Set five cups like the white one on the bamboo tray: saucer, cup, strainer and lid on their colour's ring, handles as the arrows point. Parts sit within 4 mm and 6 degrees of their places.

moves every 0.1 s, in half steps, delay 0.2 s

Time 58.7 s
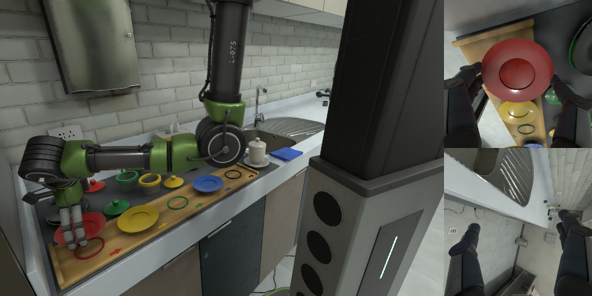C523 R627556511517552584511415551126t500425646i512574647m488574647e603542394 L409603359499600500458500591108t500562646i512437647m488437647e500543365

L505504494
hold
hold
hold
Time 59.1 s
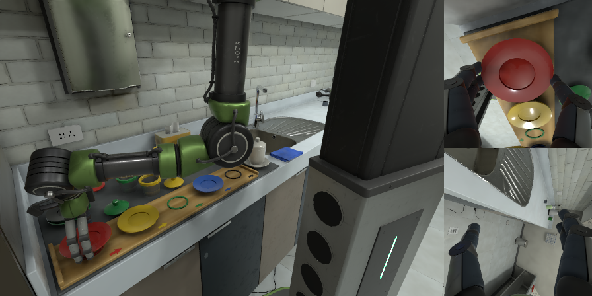C523 R627556511517552584511415551126t500425646i512574647m488574647e603542394 L411605356500600500458500591108t500562646i512437647m488437647e501543365

L500506500
L499514502
L499516502
L500516500t500487502i500511502m500511502
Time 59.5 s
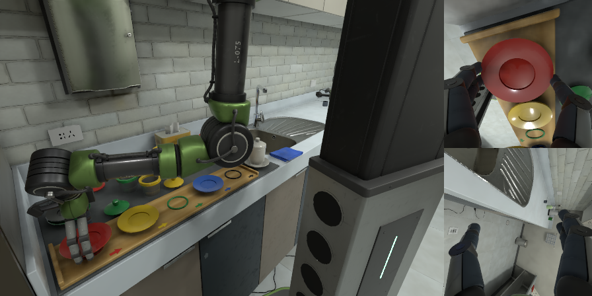C523 R627556511517552584511415551126t500425646i512574647m488574647e603542394 L411606356500600500458500591108t500562646i512437647m488437647e501543365

L501512498t500496501i500504501m500504501
L501508498t500501500i500499500m500499500
Lt500502500i500498500m500498500
Lt500503500i500497500m500497500
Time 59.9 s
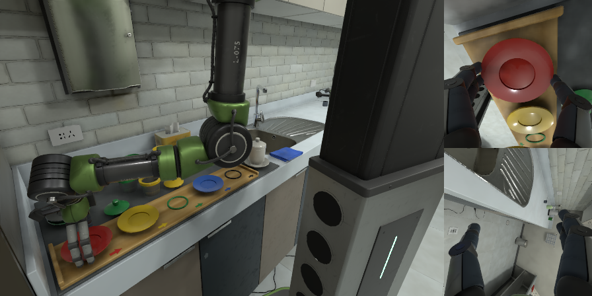C523 R627556511517552584511415551126t500425646i512574647m488574647e603542394 L411609356500600500458500591109t500563646i512437647m488437647e501543365

L503496500t500504500i500496500m500496500
L503494500t500505500i500496500m500496500
L502484501t500508500i500493500m500493500
L498472503
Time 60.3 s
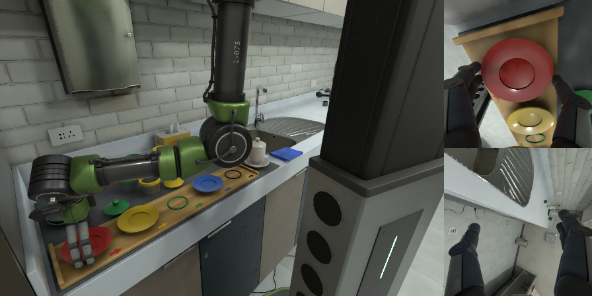C523 R627556511517552584511415551126t500425646i512574647m488574647e603542394 L411609356500600500458500591120t500568646i512432647m488432647e501543365

L484450515
L468436533
L439436562
L415452584
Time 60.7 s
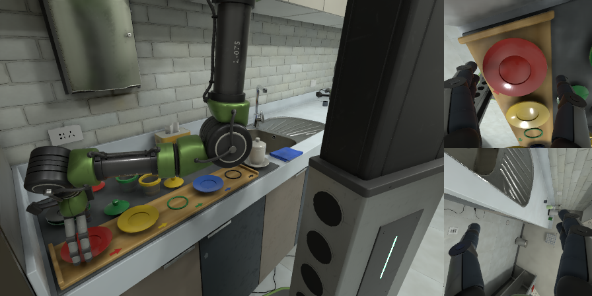C523 R627556511517552584511415551126t500425646i512574647m488574647e603542394 L409602359500600500458500591126t500575646i512426647m488426647e500543365

L397472603
L390488612
L393506610
L402520602
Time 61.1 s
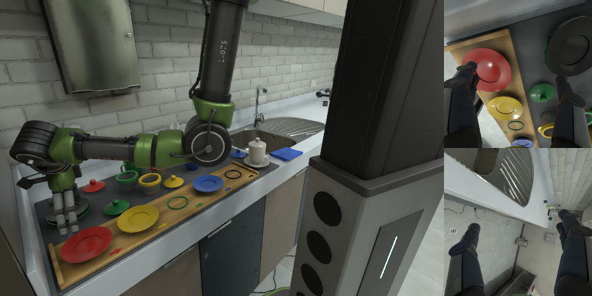C523 R627556511517552584511415551126t500425646i512574647m488574647e603542394 L393596374500600499458501591126t500575646i512426647m488426647e486542365

L424528578
L448530554
L474522528
hold
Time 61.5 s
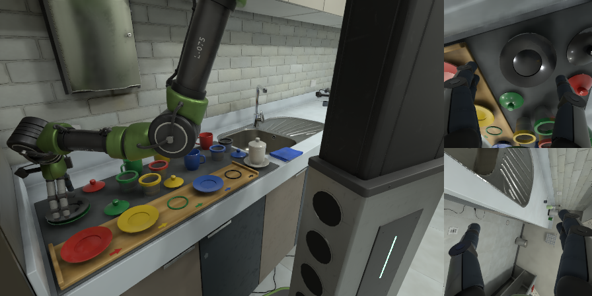C523 R626556511517552584511415551126t500425646i512574647m488574647e603542394 L378600389501600499458501591126t500575646i512426647m488426647e471537368

L499502502502500501500
L501498498
hold
hold
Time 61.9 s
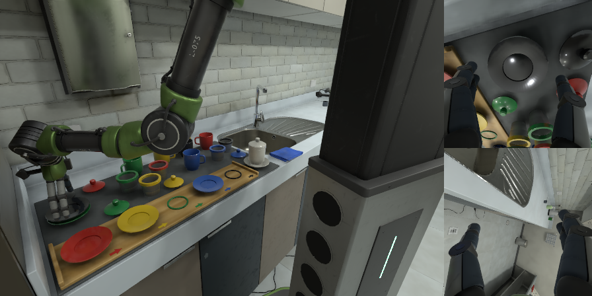C523 R627556511517552584511415551126t500425646i512574647m488574647e603542394 L377602390500600500458500591126t500575646i512426647m488426647e470537368

L503514500
L503528500
L504536498
L502534497t500496500i500504500m500504500
L502522497t500488500i500512500m500512500
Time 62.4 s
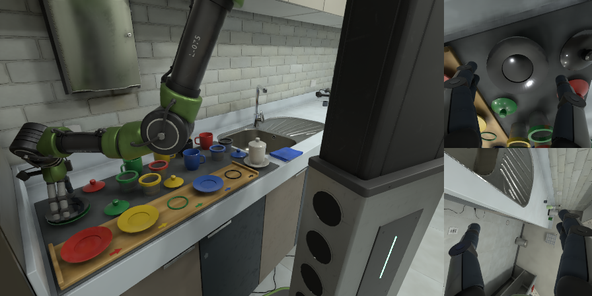C523 R627556511517552584511415551126t500425646i512574647m488574647e603542394 L377605391500600500458500591126t500575646i512426647m488426647e469537368

hold
Lt500490499i500510499m500510499
Lt500502500i500502500m500502500
Lt500495502i500503501m500503501
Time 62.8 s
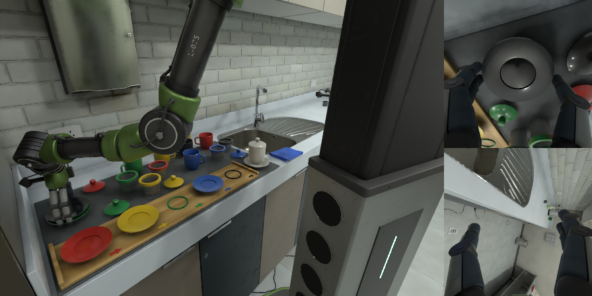C523 R627556511517552584511415551126t500425646i512574647m488574647e603542394 L377608390500600500458500591112t500565646i512436647m488436647e469536368

Lt500487503i500508502m500507502
Lt500481503i500512503m500511503
L503496500m500512502
L503486500t500483502i500515502m500515502
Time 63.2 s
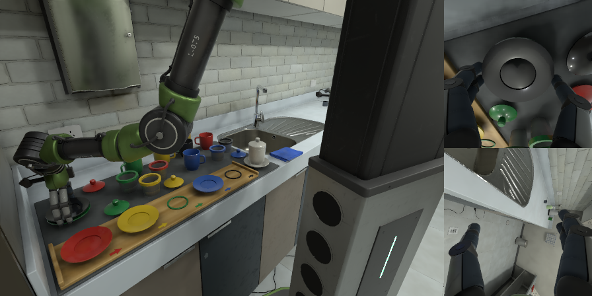C523 R627556511517552584511415551126t500425646i512574647m488574647e603542394 L377609390500600500458500591109t500563646i512437647m488437647e469536368

L504472501500502500500
L518446506500508500500
L538426516500516500500
L575424530500532500500
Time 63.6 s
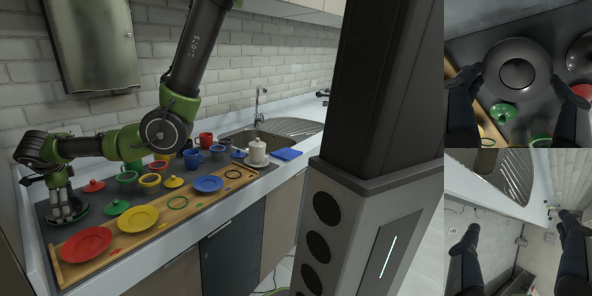C523 R627556511517552584511415551126t500425646i512574647m488574647e603542394 L377606390500600500458500591108t500563646i512438647m488438647e470537368

L607436544500546500500
L633458556500558500500
L648478562500566500500
L654492564501568498500
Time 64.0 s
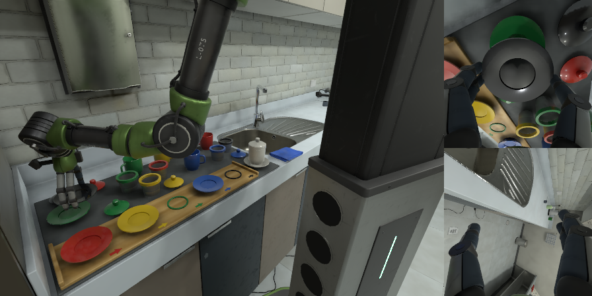C523 R627556511517552584511415551126t500425646i512574647m488574647e603542394 L387596395500600500473500596108t500563646i512438647m488438647e478539369

L656498565501570498500
L656498565501570498500
L657498567501570498500
L657498567501570498500
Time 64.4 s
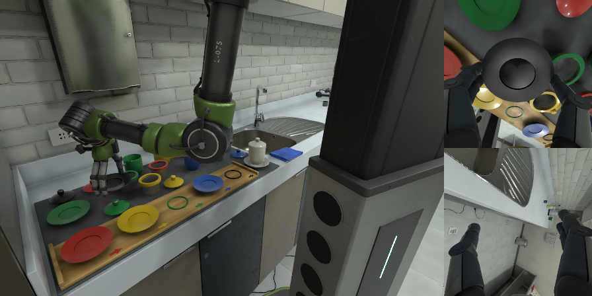C523 R627556511517552584511415551126t500425646i512574647m488574647e603542394 L411593406499600500511500599108t500563646i512438647m488438647e493543368

L657500567501570498500
L656500565501570498500
L656500565501570498500
L654500567501570498500
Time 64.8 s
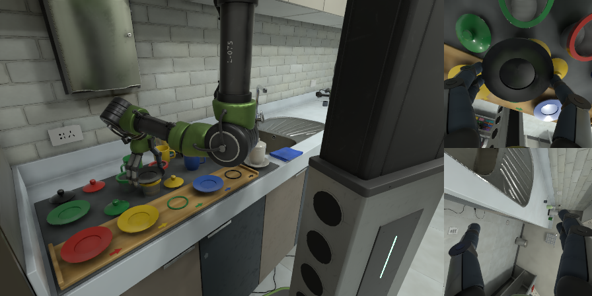C523 R627556511517552584511415551126t500425646i512574647m488574647e603542394 L440593419499600500553501585108t500563646i512438647m488438647e508543363

L656500565500570497500
L656500565500570497500
L656502565501570498500
L656508565502570497500
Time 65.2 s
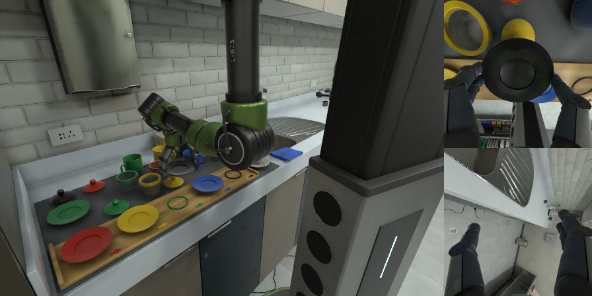C523 R627556511517552584511415551126t500425646i512574647m488574647e603542394 L463593429499600500579501561108t500563646i512438647m488438647e511543359

L656520565502568497500
L650540563501566496500
L636558558500560497500
L608558545500548497500
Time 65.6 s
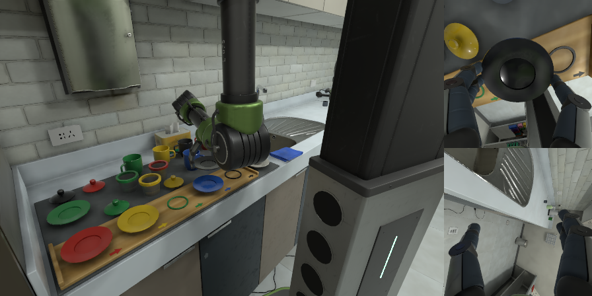C523 R627556511517552584511415551126t500425646i512574647m488574647e603542394 L488594441499600500597501524108t500563646i512438647m488438647e508543358

L576548532501534498500
L543530517
L520514507
L507504500501502498500
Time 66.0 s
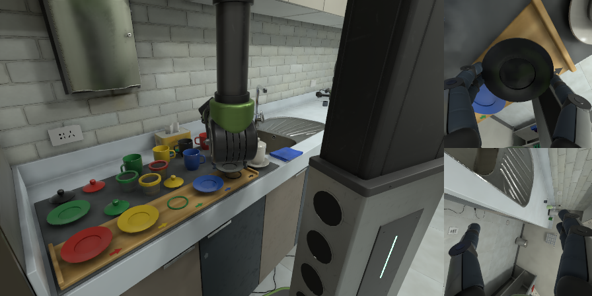C523 R627556511517552583511415551126t500425646i512574647m488574647e603542394 L509604450499600499600501493108t500563646i512438647m488438647e504543366

hold
hold
hold
hold
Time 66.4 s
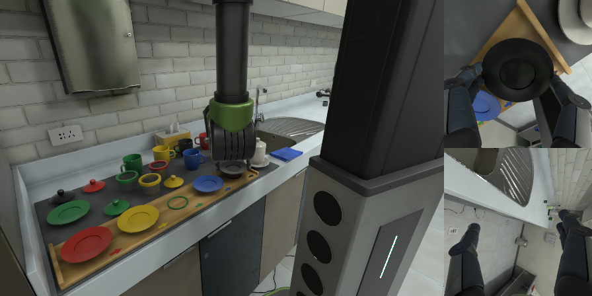C523 R627556511517552584511415551126t500425646i512574647m488574647e603542394 L510605450500600500600500491108t500563646i512438647m488438647e504543367

hold
L498498496
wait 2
L498500499
hold
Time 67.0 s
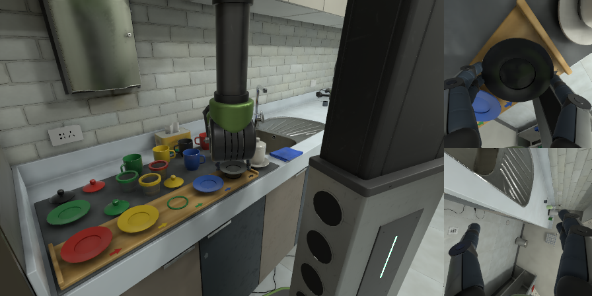C523 R627556511517552584511415551126t500425646i512574647m488574647e603542394 L510605450500600500600500491108t500563646i512438647m488438647e504543366

hold
hold
L501504498
L502512497
L502514497
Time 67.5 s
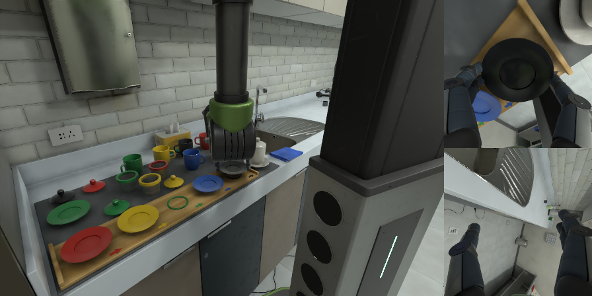C523 R627556511517552584511415551126t500425646i512574647m488574647e603542394 L510605450500600500600500491108t500563646i512438647m488438647e504543367

L501514496t500487502i500511502m500510502
L500510497t500496501i500504501m500503501
L500506497t500501500i500499500m500499500
Lt500502500i500498500m500498500
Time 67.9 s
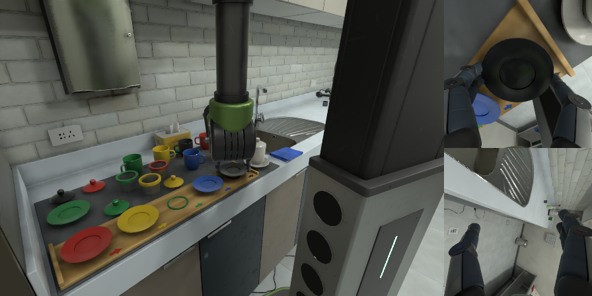C523 R627556511517552584511415551126t500425646i512574647m488574647e603542394 L510608450500600500600500491108t500563646i512438647m488438647e504543367

L501500498t500503500i500497500m500497500
L501498498t500504500i500496500m500496500
L500494497t500504500i500496500m500496500
L498484496501502498500t500507500i500493500m500493500
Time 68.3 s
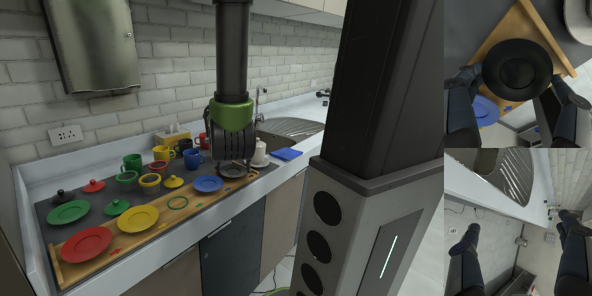C523 R627556511517552584511415551126t500425646i512574647m488574647e603542394 L510609450500600500600500491115t500566646i512434647m488434647e504543367

L494472495503504500500t500506500
L475450487510514500500
L451434476519528501500i500499500m500499500
L420436461536546509500
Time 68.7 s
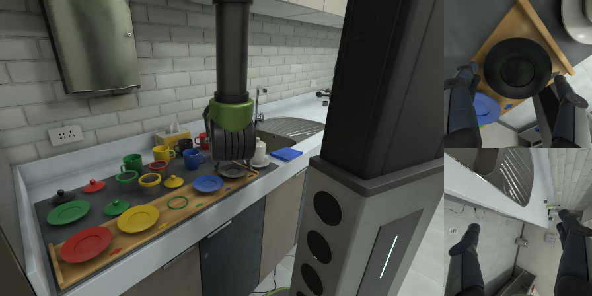C523 R627556511517552584511415551126t500425646i512574647m488574647e603542394 L509606450500600501599500490126t500574646i512426647m488427647e504543365

L396450445550560520500
L376470436549570534500
L365486430538576546500
L358494430518578556500
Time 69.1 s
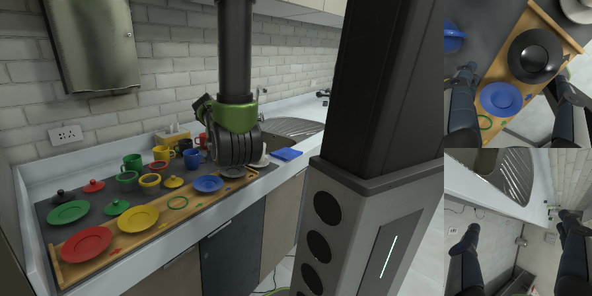C523 R627556511517552584511415551126t500425646i512574647m488574647e603542394 L496596444497597523593511465126t500575646i512426647m488426647e509542353

L354500432502578561500
L351500432484576563500
L350502434472576559500
L348500433459576549500
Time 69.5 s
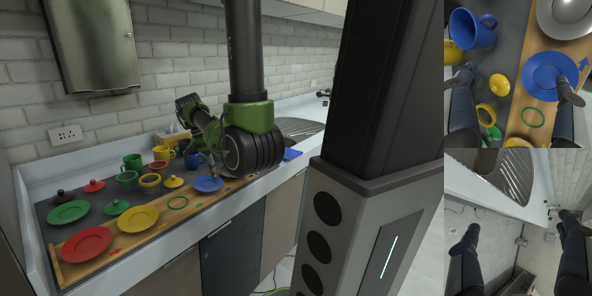C523 R627556511517552584511415551126t500425646i512574647m488574647e603542394 L472595433483590539561541432126t500575646i512426647m488426647e514541349

L347498434448576536500
L344498435442578522500
L343498436440582508500
L342498435445584494500
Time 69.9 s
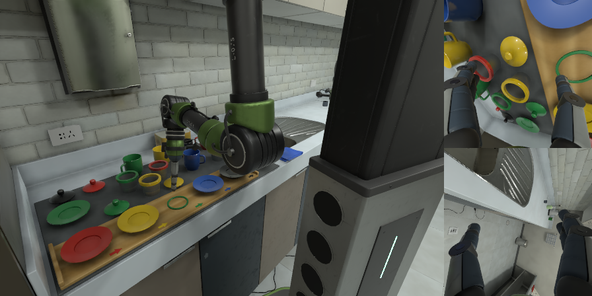C523 R627556511517552584511415551126t500425646i512574647m488574647e603542394 L449595423474592531519536409126t500575646i512426647m488426647e513542354

L343498433450586483500
L342498431460588480500
L342498431470588480500
L342502431481590486500
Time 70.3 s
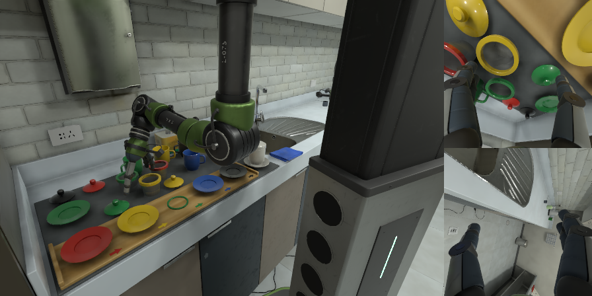C523 R627556511517552584511415551126t500425646i512574647m488574647e603542394 L421595410489599509467505406126t500575646i512426647m488426647e499543370

L345508430489590492500
L351526432494586498500
L364544439498578503500
L393550453499560504500
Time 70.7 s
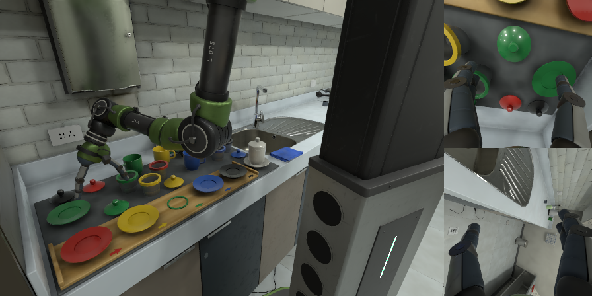C523 R627556511517552584511415551126t500425646i512574647m488574647e603542394 L395596399501600501424502435126t500575646i512426647m488426647e485541374

L424542468501542506500
L457526483502524504500
hold
L497502498500504503500
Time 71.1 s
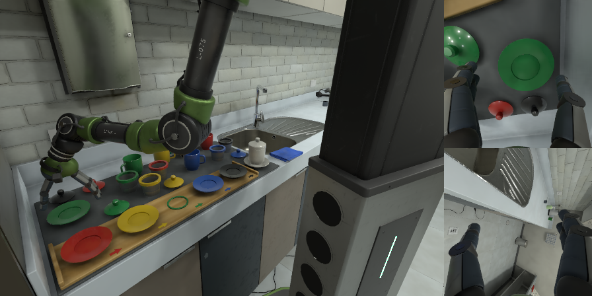C523 R627556511517552584511415551126t500425646i512574647m488574647e603542394 L379603391501600500408501461126t500575646i512426647m488426647e477539374

hold
hold
hold
hold
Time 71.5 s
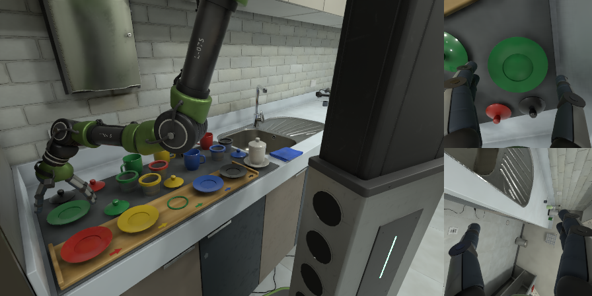C523 R627556511517552584511415551126t500425646i512574647m488574647e603542394 L377605390500600500406500466126t500575646i512426647m488426647e476539374

L500514500
L502530501
L502538501
L503534500t500496500i500504500m500504500
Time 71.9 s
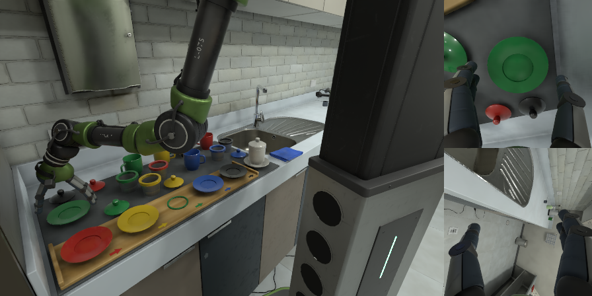C523 R627556511517552584511415551126t500425646i512574647m488574647e603542394 L376607390500600500406500466126t500575646i512426647m488426647e475538374

L501522498t500488500i500512500m500512500
hold
L501502498t500491499i500510499m500510499
Lt500502499i500502499
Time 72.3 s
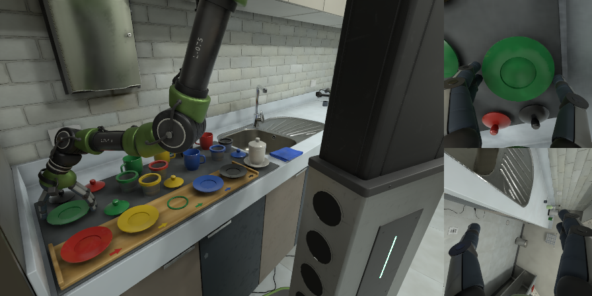C523 R627556511517552584511415551126t500425646i512574647m488574647e603542394 L376612391500600500406500466112t500565646i512436647m488436647e475538374

Lt500496501i500503501m500502501
Lt500487503i500507502m500506502
Lt500480504i500511503m500509503
L503496500t500483503i500512503m500511503
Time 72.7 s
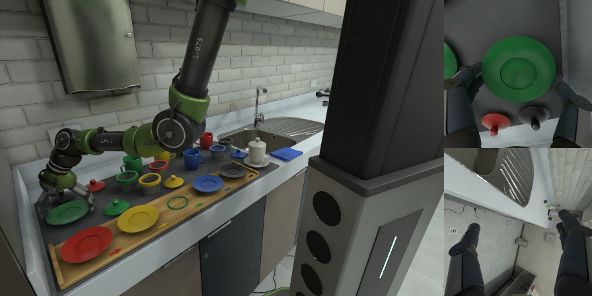C523 R627556511517552584511415551126t500425646i512574647m488574647e603542394 L376612391500600500406500466110t500564646i512437647m488438647e475538374

L503486500t500483502i500516502m500515502
L503474500t500484501i500517502
L499446504
L498422513500502500500
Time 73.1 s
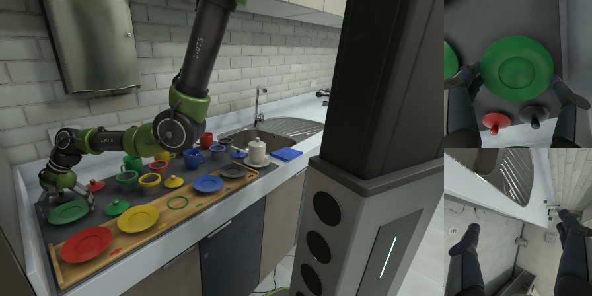C523 R627556511517552584511415551126t500425646i512574647m488574647e603542394 L377611391500600500406500466108t500562647i512437647m488438648e475538374

L496398529500504500500
L496386542500506500500
L500380550500506500500
L508380553500506500500
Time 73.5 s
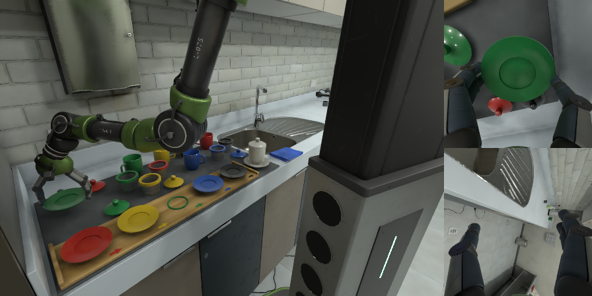C523 R627556511517552584511415551126t500425646i512574647m488574647e603542394 L376596395500600500405500468108t500563646i512438647m488438648e475538375

L520380550501506498500
L535384546501508498500
L559402538501508498500
L580422529500508500500
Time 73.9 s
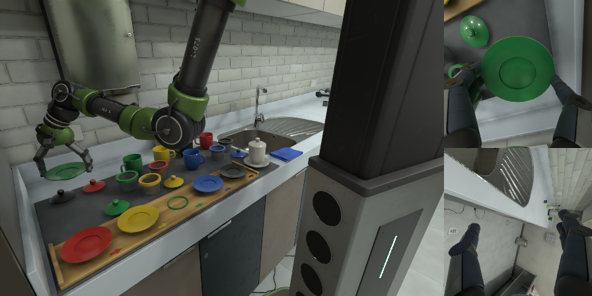C523 R627556511517552584511415551126t500425646i512574647m488574647e603542394 L377578402500600500404500471108t500563646i512438647m488439648e474538377

L606450521500506500500
L626472514500506500500
L646488504500506500500t500482502i500515502m500513501
L662496496501508498500
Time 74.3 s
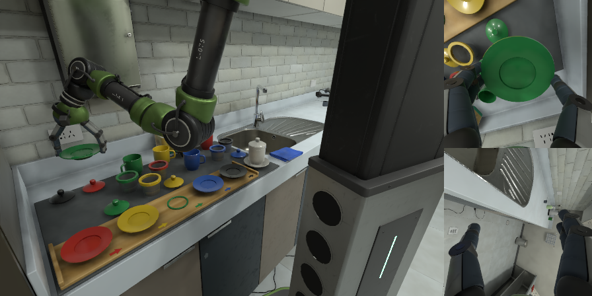C523 R627556511517552584511415551126t500425646i512574647m488574647e603542394 L393566408499600500403499475107t500563646i512438647m488439648e483540376

L670498489
L674500484500506497500
L673500481498506499500
L673500479
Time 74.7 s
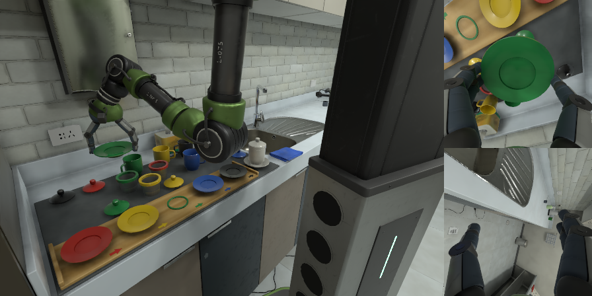C523 R627556511517552584511415551126t500425646i512574647m488574647e603542394 L421565408499600500402499479107t500563646i512438647m488438647e504543366

L668500478501504498500
L659502476501504498500
L624508480501504498500
L586518484
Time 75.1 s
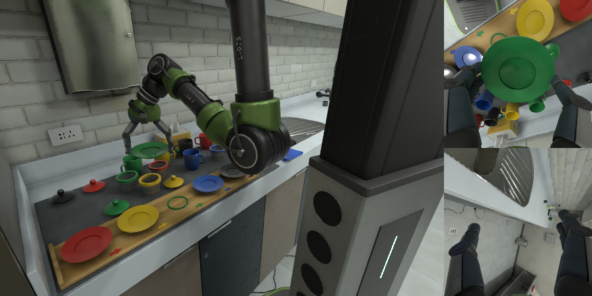C523 R627556511517552584511415551126t500425646i512574647m488574647e603542394 L449565405499600500402499482107t500563646i512438647m488438647e520540347

L546540492
L520564497
L506588499
L500604500
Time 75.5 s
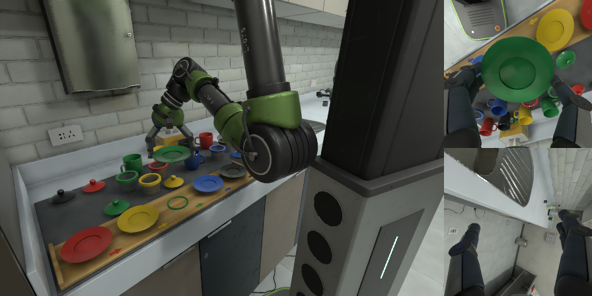C523 R627556511517552584511415551126t500425646i512574647m488574647e603542394 L460569403499600500402499483107t500563646i512438647m488438647e523537337

L501614498
L501616498
L501610498
L501598498
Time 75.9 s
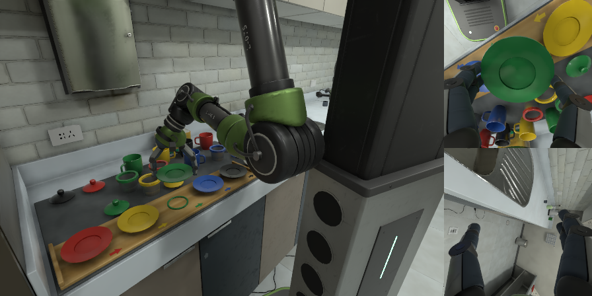C523 R627556511517552584511415551126t500425646i512574647m488574647e603542394 L461589403500600500402500483107t500563646i512438647m488438647e525535334

L501576498
L501552498
L500528500
hold
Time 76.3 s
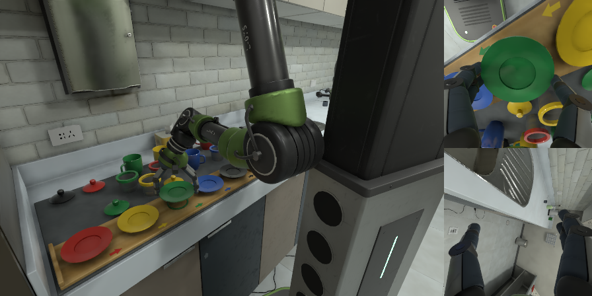C523 R627556511517552584511415551126t500425646i512574647m488574647e603542394 L461603403500600500402500483107t500563646i512438647m488438647e524536334

hold
hold
hold
L497506498497500498500
L497514498495500496500
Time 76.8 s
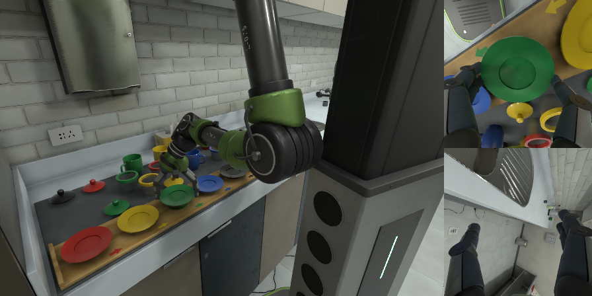C523 R627556511517552584511415551126t500425646i512574647m488574647e603542394 L461605403500600500402500483107t500563646i512438647m488438647e524536335

L496518499
L498518499t500487502i500511502m500510502
L498514499t500496501i500504501m500503501
Lt500501500i500499500m500499500
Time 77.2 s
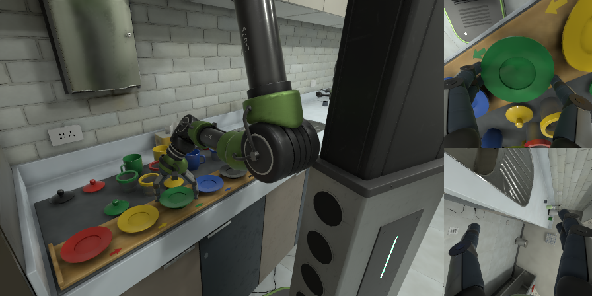C523 R627556511517552584511415551126t500425646i512574647m488574647e603542394 L460608403501600498402501483108t500563646i512437647m488438647e523537337

Lt500502500i500498500m500498500
Lt500503500i500497500m500497500
Lt500504500i500496500m500496500
L500494500t500509500i500493500m500492500
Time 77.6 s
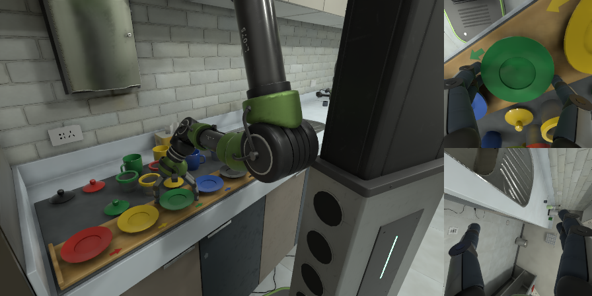C523 R627556511517552584511415551126t500425646i512574647m488574647e603542394 L460609403501600498402501483113t500565646i512435647m488435647e523537337

L500486500t500507500
L502472504t500498500i500505500m500505500
L501448523500502500500t500488500i500512500m500512500
L497426548
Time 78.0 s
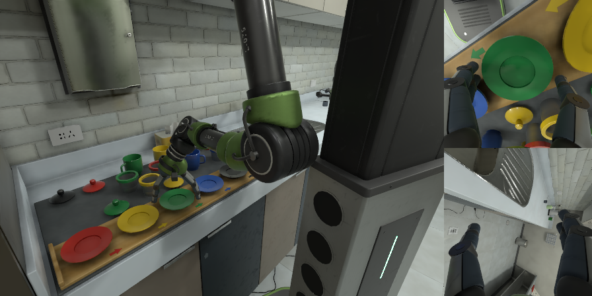C523 R627556511517552584511415551126t500425646i512574647m488574647e603542394 L460607403501600498402501483125t500572646i512430647m488430647e523537337

L493416587500504500500t500489499i500510499m500510499
L492422618500506500500t500498500i500501500m500501500
L491442643500508500500t500492501i500507501m500507501
L490464654501508498500t500498500i500501500m500501500
